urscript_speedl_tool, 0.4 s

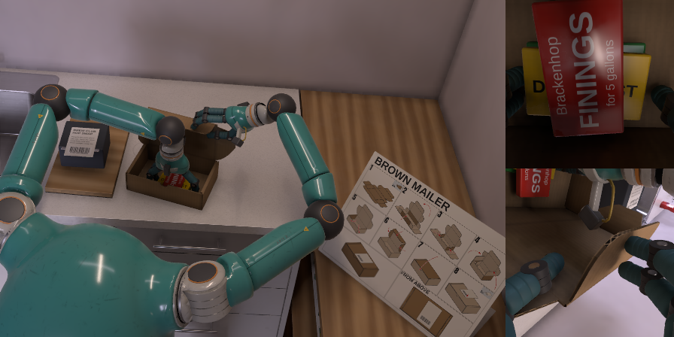R -18 1146 1329, -79 57 24, -61 -77 -19, 47, tips 0 -30 145, 12 36 147, -12 32 147. L -93 1316 1276, 4 99 14, 95 1 -31, 104, tips 0 61 146, 12 -56 147, -12 -64 146. Base. Camera 2246, 6 69 72, 100 -9 0

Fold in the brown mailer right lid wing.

speedl(in_tool([0.038, -0.069, 0.056, 0.00, -0.01, -0.09]), a=5) # right
rq_move(167) # right
set_thumb([0.000, -0.002, 0.002]) # right
set_index([0.000, -0.006, -0.001]) # right
set_middle([0.000, 0.000, 0.000]) # right
speedl(in_tool([0.000, 0.000, 0.000, 0.00, 0.00, 0.00]), a=5) # left
rq_move(48) # left
set_thumb([0.000, 0.012, -0.001]) # left
set_index([0.000, -0.008, 0.001]) # left
set_middle([0.000, -0.003, -0.001]) # left
set_base([0.000, 0.000, 0.000])
